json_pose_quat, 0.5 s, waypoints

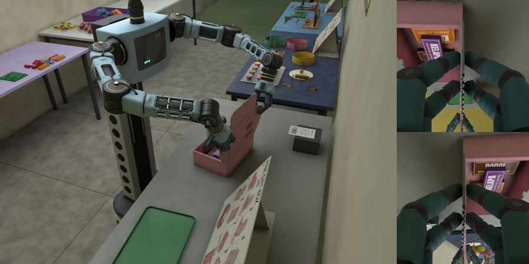R 575 -152 196, 1 47 -88, -100 2 1, 0, tips 19 -6 132, 19 10 132, -19 9 131, -19 -8 131. L 577 150 195, 0 -47 -88, 100 1 -1, 0, tips 19 7 132, 19 -9 132, -19 -9 131, -19 9 131. Base. Camera 1048 -997 919, -47 68 -57, 83 56 -3
{"right": {"position": [0.575, -0.152, 0.196], "rotation": [0.170, -0.677, 0.695, 0.170], "gripper": 0.000, "thumb": [0.019, -0.006, 0.132], "index": [0.019, 0.010, 0.132], "middle": [-0.019, 0.009, 0.131], "ring": [-0.019, -0.008, 0.131]}, "left": {"position": [0.577, 0.150, 0.195], "rotation": [0.168, 0.682, 0.691, -0.173], "gripper": 0.000, "thumb": [0.019, 0.007, 0.132], "index": [0.019, -0.009, 0.132], "middle": [-0.019, -0.009, 0.131], "ring": [-0.019, 0.009, 0.131]}, "base": [0.000, 0.000, 0.000]}

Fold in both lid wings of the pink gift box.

{"right": {"position": [0.560, -0.148, 0.195], "rotation": [0.200, -0.520, 0.820, 0.129], "thumb": [0.019, 0.017, 0.117], "index": [0.019, -0.022, 0.111], "middle": [-0.019, -0.022, 0.111], "ring": [-0.019, 0.022, 0.111]}, "left": {"position": [0.562, 0.145, 0.193], "rotation": [0.198, 0.529, 0.815, -0.134], "thumb": [0.019, -0.018, 0.118], "index": [0.019, 0.025, 0.109], "middle": [-0.019, 0.023, 0.110], "ring": [-0.019, -0.021, 0.112]}}
